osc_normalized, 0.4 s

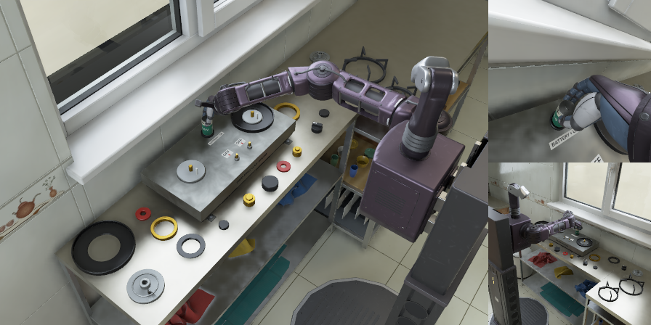R 687 -16 127, 27 22 -94, 64 -77 1, 26, tips 11 19 104, 20 57 105, 5 58 105, -8 36 47, -18 35 42. Base. Camera -133 854 1232, 41 -53 -74, -79 -61 0

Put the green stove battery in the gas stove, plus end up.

[0.001, 0.005, -0.061, 0.000, 0.000, 0.000, 0.72, 0.000, 0.000, 0.000, 0.000, 0.000, 0.000, 0.000, 0.000, 0.000, 0.000, 0.000, 0.000, 0.000, 0.000, 0.000, 0.000, 0.000, 0.000]
